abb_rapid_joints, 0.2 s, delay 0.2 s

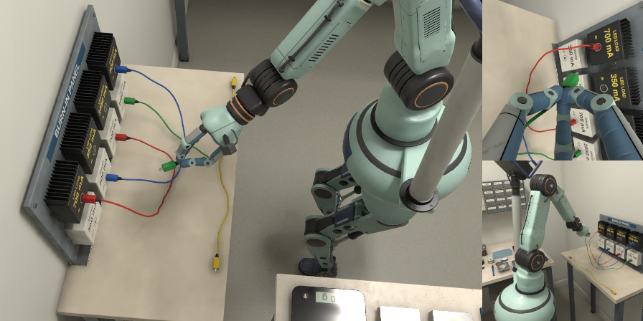R joints -32 8 130 -17 -18 68, 444 320 243, 62 53 -58, 79 -47 41, 0, tips 0 -7 147, 3 3 144, -7 6 148. Torso joints 291. Base. Camera 235 813 1147, 9 -50 -86, -97 -23 4
MoveAbsJ [-32.2,7.8,129.7,-16.7,-18.0,67.7], vmax, fine, tool0;
g_MoveTo 0.0;
Set_thumb [0.0,-6.9,146.7];
Set_index [2.8,2.8,144.4];
Set_middle [-7.1,5.7,147.9];
Set_torso [290.7];
Set_base [0.0,0.0,0.0];

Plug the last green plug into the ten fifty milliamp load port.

MoveAbsJ [-26.1,10.0,128.3,8.9,-21.3,49.7], vmax, fine, tool0;
g_MoveTo 24.4;
Set_thumb [0.0,15.2,132.7];
Set_index [-18.3,-11.1,126.3];
Set_middle [21.9,-12.3,123.8];
Set_base [0.2,0.1,0.0];
